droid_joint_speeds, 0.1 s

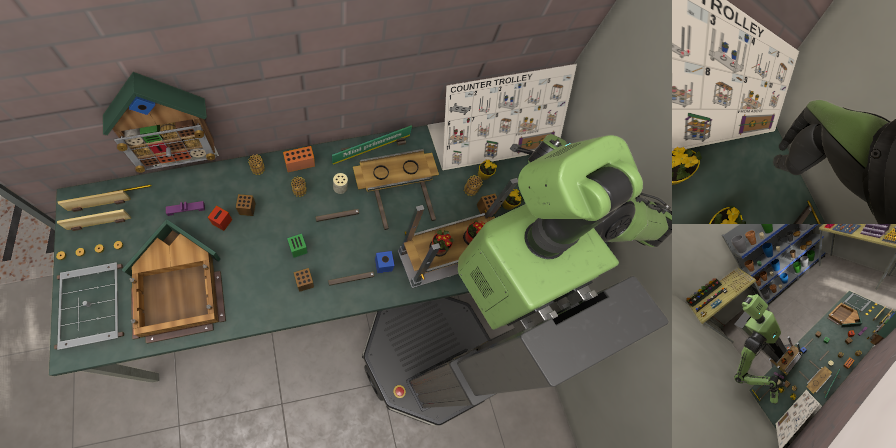R joints -23 49 127 -96 86, 334 -430 184, 0 -14 -99, 44 -89 13, 3, tips 15 33 124, 16 58 125, 6 44 74, -10 40 66. Torso joints 802. Base. Camera -42 430 1381, 35 -16 -92, -43 -90 -1

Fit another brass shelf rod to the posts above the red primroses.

[-0.57, 0.20, -0.19, 0.19, 0.91, 0.96, 0.000, 0.000, 0.000, 0.000, 0.000, 0.000, 0.000, 0.000, 0.000, 0.000, 0.000, 0.000, 0.000, 0.000, 0.000, 0.00]
